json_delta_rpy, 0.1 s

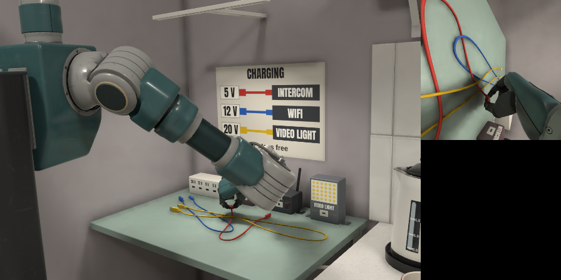R 588 -189 32, 60 21 -77, -36 93 -2, 2, tips 15 35 124, 16 60 125, 7 44 65, -10 42 58, -22 41 53. Base. Camera -595 -589 455, 92 36 -17, 35 -93 -5

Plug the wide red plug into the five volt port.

{"arm": {"position": {"x": 12.2, "y": 15.7, "z": 4.9}, "rotation": {"roll": -0.7, "pitch": -0.3, "yaw": -5.3}, "grip": 0.00, "index": {"index_x": 0.6, "index_y": -1.2, "index_z": -0.5}}}
